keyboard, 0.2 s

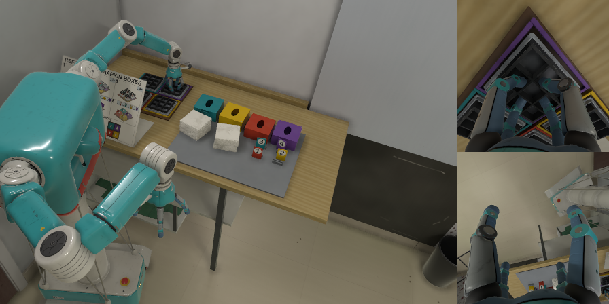R -108 887 638, 0 100 0, -10 0 99, 126, tips 0 -73 124, 73 0 123, 0 73 123, -72 0 123. L -176 1173 1649, 1 100 0, 95 -1 -32, 32, tips 0 22 123, 23 0 124, 0 -23 123, -23 0 123. Base. Camera 2023, 7 70 71, 100 -9 0

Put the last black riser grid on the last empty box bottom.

R> x1 L> z5 thumb 0 5 1 index 7 0 1 middle 0 -6 1 ring -6 0 1
